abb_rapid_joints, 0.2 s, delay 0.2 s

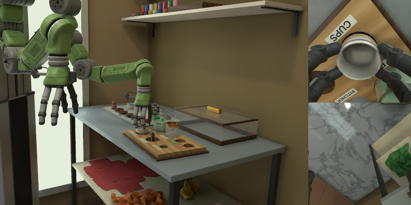R joints 36 -41 72 85 111 159 -15, 323 -373 209, 0 0 -100, 0 100 0, 126, tips 18 -74 147, 18 74 147, -18 74 147, -18 -74 147. L joints -13 5 18 77 136 124 51, 490 104 65, 0 0 -100, 14 99 0, 44, tips 19 30 146, 18 -31 146, -18 -30 146, -18 30 146. Torso joints 842. Base. Camera 737 -1198 429, -15 97 -19, 99 16 3
T_ROB_R: MoveAbsJ [36.0,-40.6,72.3,84.9,110.6,158.7,-15.4], vmax, fine, tool0;
T_ROB_R: g_MoveTo 126.1;
T_ROB_R: Set_thumb [18.4,-73.8,146.7];
T_ROB_R: Set_index [18.4,73.6,146.7];
T_ROB_R: Set_middle [-18.4,73.6,146.7];
T_ROB_R: Set_ring [-18.4,-73.6,146.7];
T_ROB_L: MoveAbsJ [-12.9,4.7,18.3,76.9,136.5,124.3,51.2], vmax, fine, tool0;
T_ROB_L: g_MoveTo 44.3;
T_ROB_L: Set_thumb [18.6,29.7,146.3];
T_ROB_L: Set_index [18.4,-30.6,146.2];
T_ROB_L: Set_middle [-18.4,-30.3,146.1];
T_ROB_L: Set_ring [-18.4,29.5,146.2];
Set_torso [842.3];
Set_base [0.0,0.0,0.0];

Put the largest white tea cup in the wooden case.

T_ROB_L: MoveAbsJ [-12.9,5.2,17.1,76.2,137.8,122.0,52.5], vmax, fine, tool0;
T_ROB_L: g_MoveTo 29.3;
T_ROB_L: Set_thumb [18.4,18.2,143.7];
T_ROB_L: Set_index [18.4,-14.6,142.2];
T_ROB_L: Set_middle [-18.4,-13.9,142.4];
T_ROB_L: Set_ring [-18.4,13.8,142.4];
Set_base [-0.1,0.0,0.0];
